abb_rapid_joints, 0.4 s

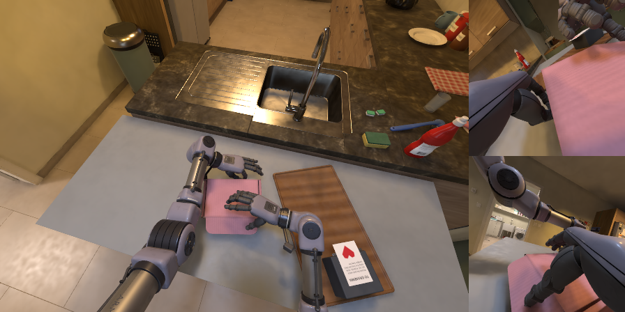R joints -6 -4 118 70 -78 -46, 397 -17 940, 3 72 -70, 48 60 64, 96, tips 20 -12 123, 26 106 124, 5 106 126, -16 106 122, -40 102 103. L joints 44 -12 45 50 -89 -84, 566 -33 874, -10 -36 -93, 4 93 -36, 36, tips 17 -40 124, 21 -51 123, 5 -131 118, -18 -127 113, -43 -116 92. Torso joints 498. Base. Head 0 58. Camera 229 0 1597, 53 0 -85, 0 -100 0
T_ROB_R: MoveAbsJ [-6.1,-4.3,117.5,69.8,-78.4,-46.2], vmax, fine, tool0;
T_ROB_R: g_MoveTo 96.0;
T_ROB_R: Set_thumb [19.9,-11.8,123.4];
T_ROB_R: Set_index [25.9,105.6,124.4];
T_ROB_R: Set_middle [5.0,106.3,125.7];
T_ROB_R: Set_ring [-16.1,105.8,121.7];
T_ROB_R: Set_little [-39.7,102.0,103.1];
T_ROB_L: MoveAbsJ [44.0,-12.1,45.2,49.7,-88.6,-84.4], vmax, fine, tool0;
T_ROB_L: g_MoveTo 36.0;
T_ROB_L: Set_thumb [16.8,-40.2,123.8];
T_ROB_L: Set_index [20.8,-50.9,122.7];
T_ROB_L: Set_middle [5.0,-131.5,118.3];
T_ROB_L: Set_ring [-18.2,-126.8,112.9];
T_ROB_L: Set_little [-43.0,-116.4,92.1];
Set_torso [498.5];
Set_base [0.0,0.0,0.0];
Set_head [0.0,58.0];

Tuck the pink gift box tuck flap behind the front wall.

T_ROB_R: MoveAbsJ [-8.9,-4.6,118.7,70.2,-78.0,-48.2], vmax, fine, tool0;
T_ROB_R: Set_thumb [12.1,-13.6,123.0];
T_ROB_R: Set_index [26.2,105.5,124.5];
T_ROB_R: Set_middle [5.0,106.5,125.6];
T_ROB_R: Set_little [-39.3,102.4,103.6];
T_ROB_L: MoveAbsJ [43.9,-12.1,45.5,49.7,-88.7,-84.2], vmax, fine, tool0;
T_ROB_L: g_MoveTo 20.6;
T_ROB_L: Set_thumb [17.9,-44.8,122.3];
T_ROB_L: Set_index [20.8,-46.8,120.7];
T_ROB_L: Set_middle [5.0,-131.3,118.2];
T_ROB_L: Set_ring [-18.7,-126.8,112.9];
T_ROB_L: Set_little [-43.5,-117.5,90.9];
